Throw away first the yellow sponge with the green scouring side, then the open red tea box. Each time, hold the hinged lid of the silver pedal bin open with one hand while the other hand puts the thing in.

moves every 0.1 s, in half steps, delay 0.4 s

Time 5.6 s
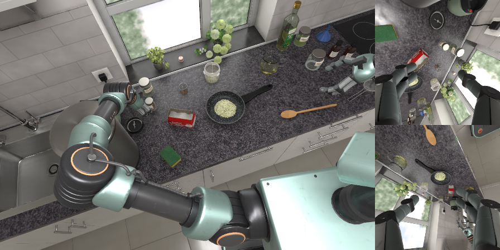C562 R607675376445578530463509408073t500454645i512545647m488545647e673585301 L439697381504588547444463574082t500550645i512451647m488451647e442609282

R487522487484528532500 L517554496507480478500
R491522485482530531500 L515552491506480480500
R495520482482530529500 L514552485507478481500
R498516484482530529500 L513548480506478483500
R500512486480530530500 L511546476506476483500
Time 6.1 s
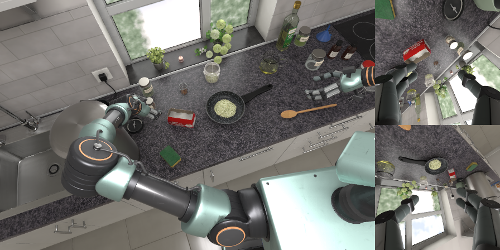C562 R600683375431564535442481421073t500454645i512545647m488545647e682596307 L443713383514583554426473561082t500550645i512451647m488451647e440615288

R501510484481526526500e550584482 L511538476505478484500
R500510481480520520500e541578481 L512532474505478484500
R501510479479514518500e536578478 L511526476504480486500
R499508480480510516500e531582475 L505524474502482489500
R499504483483506515500e527586472 L502522475501484491500e489526481
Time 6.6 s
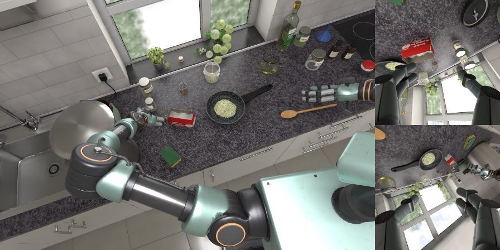C562 R599687372427553543433454442073t500454645i512545647m488545647e695612306 L445725380515578561412482544082t500550645i512451647m488451647e437622288

R497502486483506515500e521594471 L501522472500482493500e489530474
R494502484480508520500e514594475 L505524467500478493500e486534467
R489500481476506523500e506554487 L505522463498476492500e486538460
R488498482473504528500e501566484 L504522460498474492500e485542453
R486496484472502529500e494614472 L504522460498476492500e487542454
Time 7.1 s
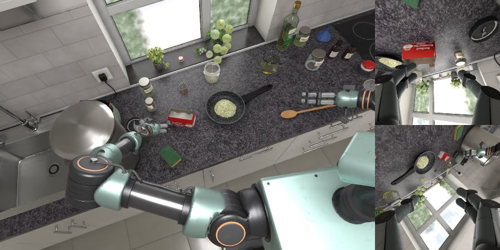C562 R598689368424548543436433461073t500454645i512545647m488545647e705640298 L447733373511575566404492526082t500550645i512451647m488451647e433630282

R485494486474498529500e480650468 L507518464498478492500e490542456
R486494489475494527500 L507514467498478492500e493544452
R484496492475492527500 L507516467497476493500e495556445
R481496493472490529500 L511520464495476492500
R479496496472488529500 L514520464494476491500e502528475
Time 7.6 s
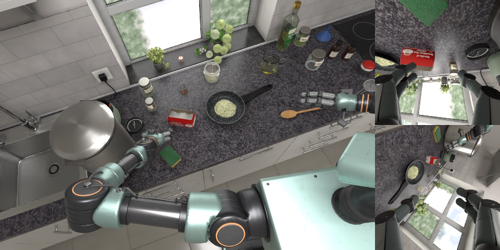C562 R593689364414537535455413482073t500454645i512545647m488545647e704667292 L448740364502575566400499504082t500550645i512451647m488451647e430641270

R479498499472484529500 L512518463494474491500e500512488
R478500500470482528500 L509516463494474494500e502528475
R477502502471480527500 L508514465494474494500e510564447
R476504501469480525500 L511516469493476493500e521592435
R473504502470480524500 L514518471491478492500e528596442
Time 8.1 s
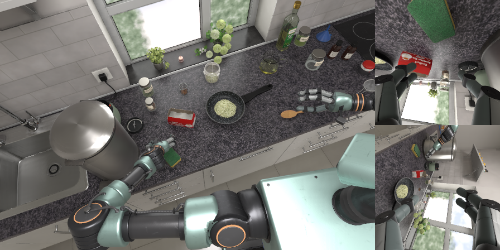C562 R588688363404520518480402503073t500454645i512545647m488545647e687701290 L451745355493578562402507481082t500550645i512451647m488451647e429651261

R469504504470480524500 L515518474491478492500
R467502507470478524500 L515518476491476492500
R470500509474482521500 L516520479490476493500
R478498508482488517500 L516520482490478493500
R488498504489492510500 L513514487493484496500
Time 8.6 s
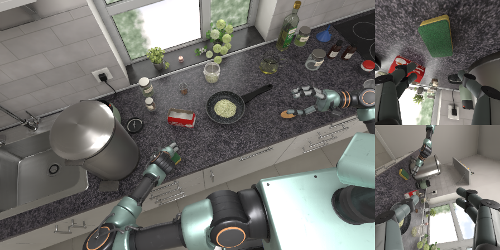C562 R581688363400499497501404528073t500454645i512545647m488545647e661719294 L453751347486583554409511459082t500550645i512451647m488451647e435672247

hold
R502498497499500502500
R502500497
hold
hold
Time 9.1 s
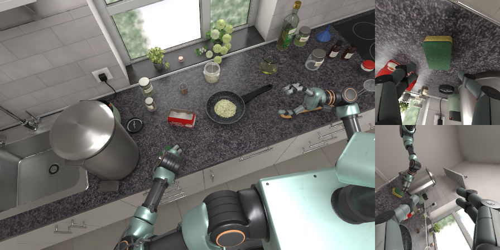C562 R575688365402484487509410543073t500454645i512545647m488545647e646723299 L456755343482587546417512445082t500550645i512451647m488451647e444689242

L502498497
R504496498 L503496495500498500500
hold
L502496497500500500500
hold
hold
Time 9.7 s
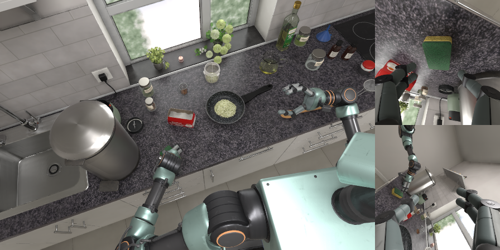C562 R575688365402484488509410543073t500454645i512545647m488545647e647723298 L456755343481587546418512445082t500550645i512451647m488451647e444689242

L506508494497492498500
L512516489492484495500
L514514490492482495500
L510510492492488497500
L505504496496494500500
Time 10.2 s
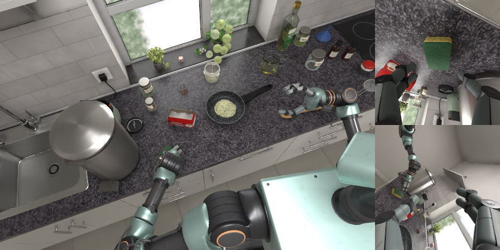C562 R575688365402484488509410543073t500454645i512545647m488545647e647723298 L456755343481587545418511444082t500550645i512451647m488451647e446691241

hold
hold
hold
hold
L499506502t500498500i500502500m500502500
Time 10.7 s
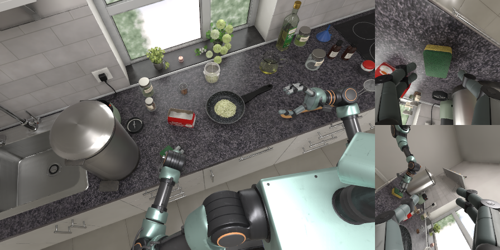C562 R575688365402484488509410543073t500454645i512545647m488545647e647723298 L458759341479590538425510434082t500550645i512451647m488451647e453700242

L498518506
L497532512502502501500
L493542515
L493540515
R502498497 L493536515
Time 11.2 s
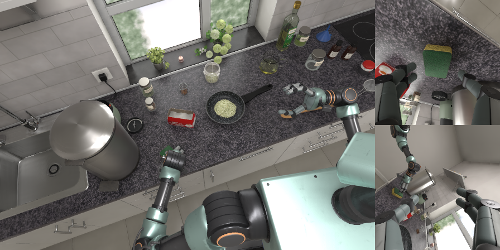C562 R575688365402484488509410543073t500454645i512545647m488545647e647723298 L458760342479590538425510434080t500549645i512452647m488452647e455702242

L496524509
L497516505
hold
hold
L501502498501500498500
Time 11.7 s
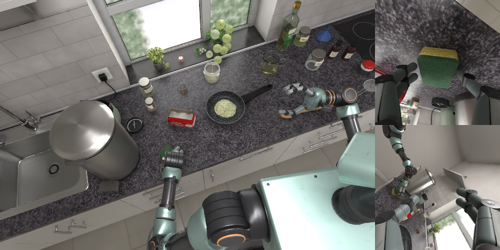C562 R575688365402484488509410543073t500454645i512545647m488545647e647723298 L456770346479590538425510435078t500548645i512453647m488453647e464711244

hold
Lt500498500i500504500m500504500
Lt500490500i500512500m500512500
Li500512500m500512500
Lt500489500i500512500m500512500
Lt500488500i500512500m500512500
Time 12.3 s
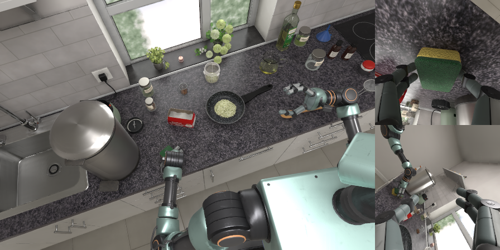C562 R576688365402484488509410543073t500454645i512545647m488545647e647723298 L456771346479590538425510435078t500548645i512453647m488453647e465712245

Lt500488500i500505500m500505500
Lt500488500i500505500m500505500
Lt500499500i500501500m500502500
Lt500496499i500506499m500506499
Lt500491498i500510498m500510498
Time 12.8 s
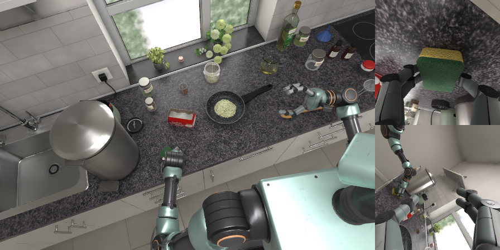C562 R575688365402484488509410543073t500454645i512545647m488545647e647723298 L456771346479590538425510435054t500538646i512468647m488467647e465712245

Lt500488498i500512498m500511498
hold
Lt500488498i500509498m500509498
Lt500489498i500508498m500509498
Lt500489498i500508498m500509498
hold
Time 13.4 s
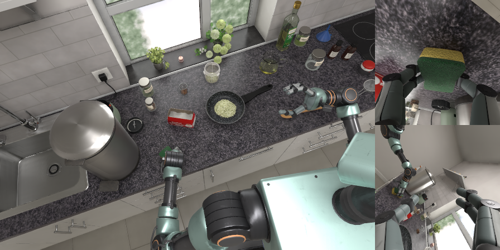C562 R575688365402484488509410543073t500454645i512545647m488545647e647723298 L456771346479590538425510435045t500534645i512472646m488472646e465712245

L500498500t500490498i500508498
L498488503t500490498m500508498
L492476509500496500500
L480466527500488500500
L466464545500482500500t500493499i500506499m500506499
L454474561500476500500t500497500i500503500m500503500
